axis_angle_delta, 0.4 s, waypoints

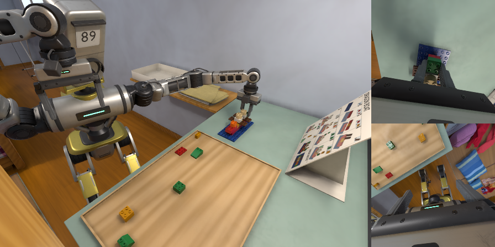R 270 -46 319, 0 0 -100, 0 -100 0, 110. L 269 704 64, 1 1 -100, 97 25 1, 30. Base. Camera 793 -50 563, -69 47 -56, 56 83 1

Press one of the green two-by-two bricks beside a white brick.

right position: 0.0 0.2 0.0; rotation: -0.94 0.35 -0.01 0.1
left position: 0.0 0.0 0.0; rotation: -0.46 0.89 0.00 0.7; gripper: 4.6
base: 0.0 0.0 0.0
